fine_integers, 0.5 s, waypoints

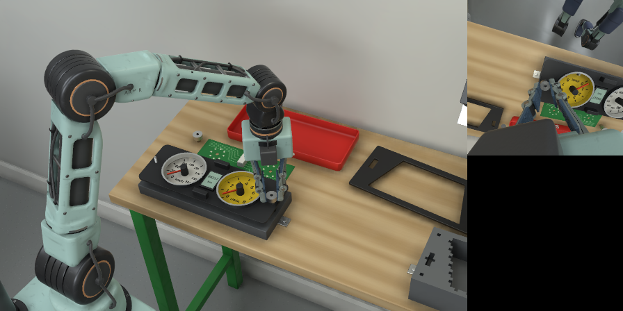R 434 -149 58, -1 0 -100, -61 79 0, 22. Base. Camera -358 -755 1163, 53 47 -70, 59 -80 -9
43434,-14855,5838,10094,-29696,-29,2200,0,0,0

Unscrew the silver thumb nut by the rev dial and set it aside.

43468,-14897,5846,23699,-20534,9,1223,-13,25,0
